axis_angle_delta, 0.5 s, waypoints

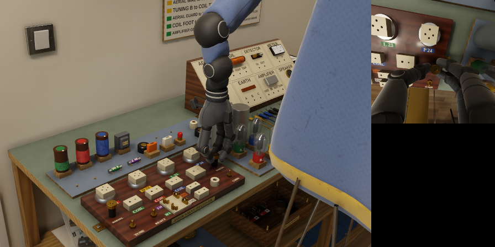R 517 -108 63, -2 -3 -100, 8 -100 3, 10, tips 0 -15 176, 15 17 177, -15 18 178. Base. Camera -166 665 670, 65 -62 -44, -68 -73 4

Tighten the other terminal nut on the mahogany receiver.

position: 0.3 -0.2 0.1; rotation: -0.02 -0.03 -1.00 54.7; gripper: 0.0; thumb: 0.0 2.0 -1.0; index: 0.0 -1.6 -0.7; middle: 0.0 -1.7 -0.7
base: 0.0 0.0 0.0
